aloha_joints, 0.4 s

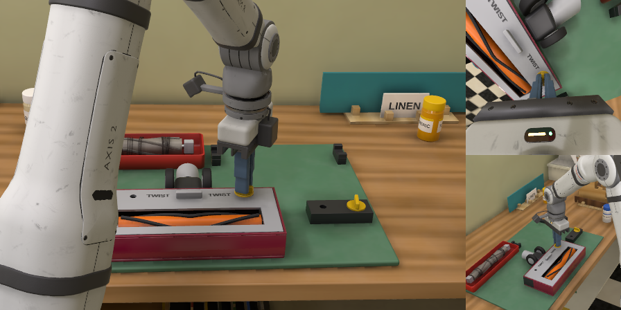R joints 7 19 110 -1 50 -92, 535 -56 77, 1 -1 -100, 100 -8 1, 5. Torso joints 418. Base. Camera -309 -279 587, 85 24 -47, 29 -96 3
[0.114, 0.330, 1.924, -0.009, 0.878, -1.602, 0.05, 0.418, 0.000, 0.000, 0.000]

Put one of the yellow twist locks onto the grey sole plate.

[0.115, 0.331, 1.931, -0.009, 0.871, -0.657, 0.00, 0.418, 0.000, 0.000, 0.000]
